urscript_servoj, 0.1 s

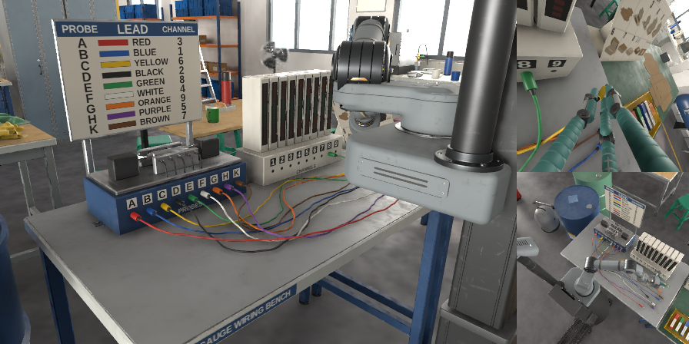R joints -15 75 71 87 7 -37 100, 535 -515 94, 42 -69 -59, 31 -50 81, 18. Torso joints 879. Base. Camera -257 768 480, 69 -65 -33, -69 -73 0
servoj([-0.2652, 1.3172, 1.2319, 1.5195, 0.1309, -0.6421, 1.7382])
rq_move(219)
set_torso([0.879])
set_base([0.000, 0.000, 0.0000])

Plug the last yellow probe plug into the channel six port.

servoj([-0.2525, 1.3959, 1.1895, 1.6592, -0.2266, -0.7691, 1.9039])
rq_move(255)
